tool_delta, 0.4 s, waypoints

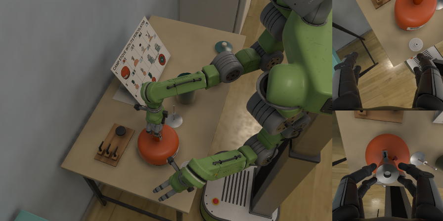R -74 1164 704, 0 100 0, 26 0 96, 47, tips 19 -31 147, 18 32 146, -18 31 146, -18 -34 146. L -3 1129 429, -29 93 22, 78 9 62, 126, tips 18 74 147, 18 -74 147, -18 -74 147, -18 74 147. Base. Camera 1382, -2 83 56, 100 3 0

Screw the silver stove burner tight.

R501499494500500424501t500500500i500501500m500500500r500503500 L500500500 B500500500
